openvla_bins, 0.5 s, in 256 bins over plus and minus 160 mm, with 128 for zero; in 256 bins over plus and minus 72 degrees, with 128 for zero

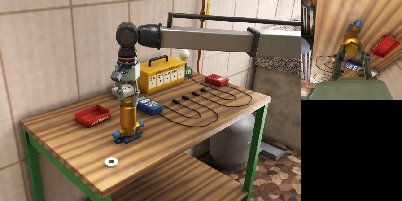R -78 0 1081, -1 91 42, -96 -13 25, 38. Camera 602, 2 -91 -42

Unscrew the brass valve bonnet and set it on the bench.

128 128 128 128 128 128 68
